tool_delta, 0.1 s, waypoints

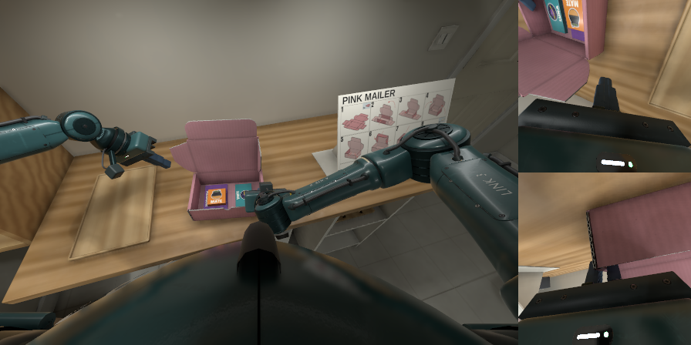R 12 488 333, -8 68 73, -100 -2 -9, 9. L -279 416 384, 46 85 27, -88 46 6, 0. Base. Head 0 50. Camera 532, 0 76 64, 100 0 0

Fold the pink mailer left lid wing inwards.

R505496504501501500491 L477503501505504498500 B500500500 E501499
